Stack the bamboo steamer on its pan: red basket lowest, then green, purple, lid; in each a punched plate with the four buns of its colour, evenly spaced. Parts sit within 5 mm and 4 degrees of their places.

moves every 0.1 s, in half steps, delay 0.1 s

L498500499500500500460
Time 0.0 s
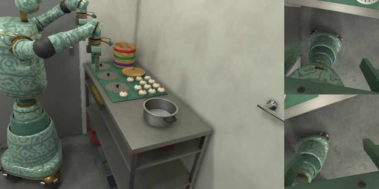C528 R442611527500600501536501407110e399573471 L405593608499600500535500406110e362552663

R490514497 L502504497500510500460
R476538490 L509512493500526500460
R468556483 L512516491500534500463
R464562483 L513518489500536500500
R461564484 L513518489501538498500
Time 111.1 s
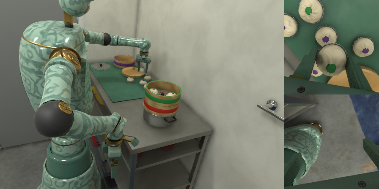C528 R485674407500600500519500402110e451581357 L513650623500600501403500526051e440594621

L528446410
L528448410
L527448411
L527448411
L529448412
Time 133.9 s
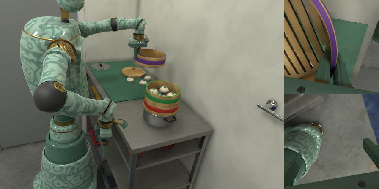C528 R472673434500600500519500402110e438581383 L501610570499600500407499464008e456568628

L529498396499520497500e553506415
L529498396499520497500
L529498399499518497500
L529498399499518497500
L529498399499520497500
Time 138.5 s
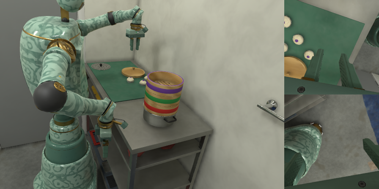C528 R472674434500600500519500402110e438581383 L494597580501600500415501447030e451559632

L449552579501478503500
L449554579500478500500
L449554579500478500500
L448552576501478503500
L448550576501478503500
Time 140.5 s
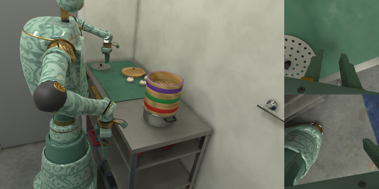C528 R472673434500600500519500402110e438581383 L437655667500600499481499402030e371575652

L454546570502480501500
L468532551500486500500
L487514522
hold
hold
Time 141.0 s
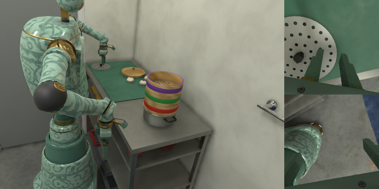C528 R472673434500600500519500402110e438581383 L428664680500600500494500400030e370575652

hold
hold
B500501500
B498506500
B496515500
B494525500
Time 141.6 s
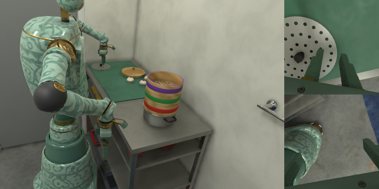C528 R472674435500600500519500402110e438581384 L428663680500600500494500400030e370575653

B492530500
B492531500
B493528500
B495520500
L501498498 B498510500
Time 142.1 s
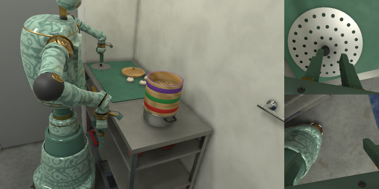C528 R465673450500600500519500402110e431581399 L421664695500600500494500400030e363575667

hold
hold
hold
hold
hold
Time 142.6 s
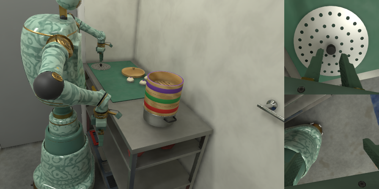C528 R464674452500600500519500402110e430581401 L420664697500600500494500400030e362575669

hold
L497526498500500500504
L494552499
L497554498
L498542499
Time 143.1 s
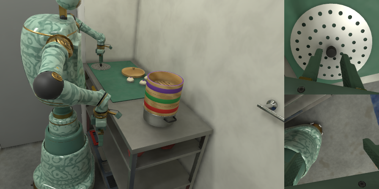C528 R464673452500600500519500402110e430581401 L419670697500600500494500400034e365576670

L498524499
hold
hold
hold
L501500498500500500466
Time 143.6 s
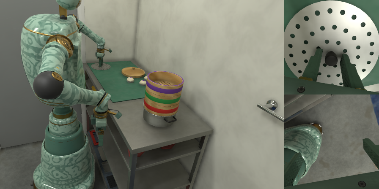C528 R464673452500600500519500402110e430581401 L419676697500600500494500400034e368577671

hold
L500500500
hold
L501494498
L507474488
L518452473
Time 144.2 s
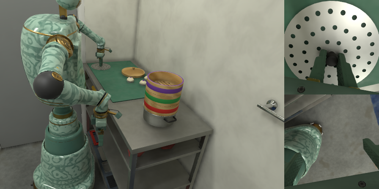C528 R464673452500600500519500402110e430581401 L419675697500600500494500400020e367577671

L535444449500498500500
L551450426
L559456416
L560460415
L560462415498498499500
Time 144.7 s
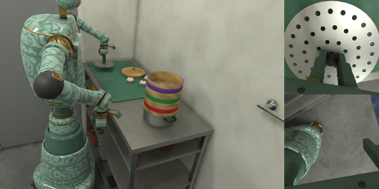C528 R464673452500600500519500402110e430581401 L430662682500600501495501400020e366575671

L560462415
L560460415
L560460415
L559462416499498502500
L557462415
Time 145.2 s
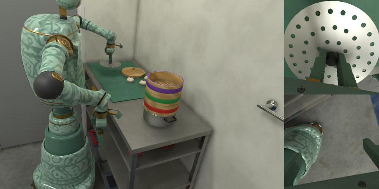C528 R464673452500600500519500402110e430581401 L447652658500600501496501400020e379578673

L558460413e583504500
L559460416498500499500
L559460416498498499500
L559462416
L559462416
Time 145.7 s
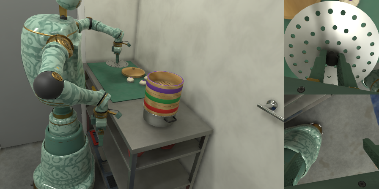C528 R464673452500600500519500402110e430581401 L464641635500600500498500400020e403579672

L559462416
L559460416500498500500
L558460418
L558462418
L557462415
